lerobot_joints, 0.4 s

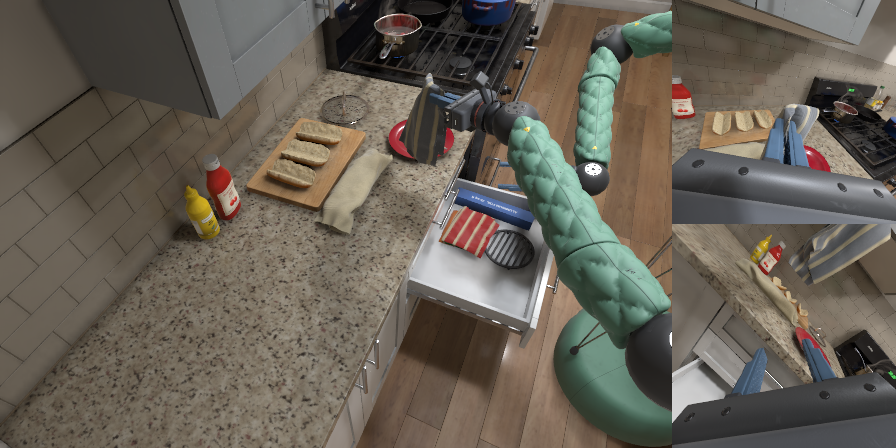R joints 55 22 -104 113 -34 -86 41, 649 122 501, 97 21 -13, 22 -49 84, 50. L joints 67 63 -77 121 1 -36 79, 827 228 771, 91 -38 -17, -38 -92 0, 4. Torso joints 869. Base. Camera 567 1069 1366, 37 -53 -76, -87 -49 -8
{"right_j1.pos": 55.3, "right_j2.pos": 21.9, "right_j3.pos": -104.1, "right_j4.pos": 113.3, "right_j5.pos": -34.3, "right_j6.pos": -85.7, "right_j7.pos": 40.8, "right_grip.pos": 46, "left_j1.pos": 66.5, "left_j2.pos": 62.6, "left_j3.pos": -77.4, "left_j4.pos": 121.5, "left_j5.pos": 0.8, "left_j6.pos": -36.2, "left_j7.pos": 78.9, "left_grip.pos": 4, "t1.pos": 869.1, "forward.pos": 0.0, "left.pos": 0.0, "turn_left.pos": 0.0}

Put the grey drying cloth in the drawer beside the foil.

{"right_j1.pos": 52.1, "right_j2.pos": 22.4, "right_j3.pos": -99.6, "right_j4.pos": 114.4, "right_j5.pos": -37.2, "right_j6.pos": -87.8, "right_j7.pos": 49.8, "right_grip.pos": 46, "left_j1.pos": 66.6, "left_j2.pos": 57.2, "left_j3.pos": -76.2, "left_j4.pos": 123.0, "left_j5.pos": -0.1, "left_j6.pos": -50.1, "left_j7.pos": 79.8, "left_grip.pos": 0, "t1.pos": 869.6, "forward.pos": -0.1, "left.pos": -0.2, "turn_left.pos": 0.0}
